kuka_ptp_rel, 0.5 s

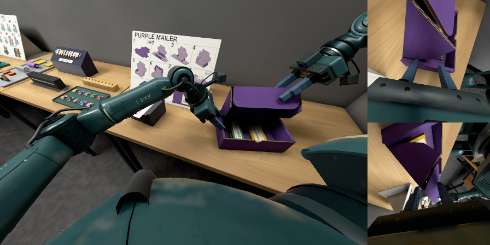R joints 70 98 -57 101 137 -95 -52, 327 -393 182, 3 67 -74, -90 34 27, 42. L joints 74 -4 -74 82 -89 67 -29, 358 -230 81, -22 -63 -75, -94 33 0, 50. Torso joints 323. Base. Head -16 48. Camera 104 -21 400, 65 -19 -74, -28 -96 0

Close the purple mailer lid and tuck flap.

R: PTP_REL {A1 4.15, A2 12.83, A3 -7.20, A4 14.37, A5 -1.79, A6 14.18, A7 -10.31}
R: GRIP(41.8)
L: PTP_REL {A1 -0.01, A2 -0.01, A3 0.01, A4 -0.06, A5 0.02, A6 0.01, A7 -0.05}
L: GRIP(50.3)
